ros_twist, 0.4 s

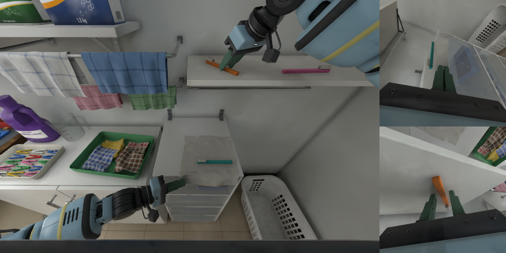R 604 -125 1259, 50 32 -81, -54 84 0, 31. L 370 33 882, 42 -88 -23, -22 15 -96, 2. Base. Head 0 43. Camera 152 0 1397, 73 0 -68, 0 -100 0

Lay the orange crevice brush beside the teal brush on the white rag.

right_twist: {linear: {x: 0.000, y: 0.000, z: 0.000}, angular: {x: 0.00, y: 0.00, z: 0.00}}
right_gripper: {position: 0.020}
left_twist: {linear: {x: 0.000, y: 0.000, z: 0.000}, angular: {x: 0.00, y: 0.00, z: 0.00}}
left_gripper: {position: 0.000}
cmd_vel: {linear: {x: 0.000, y: 0.000}, angular: {z: 0.000}}
head: {pan: 0.00, tilt: 0.00}
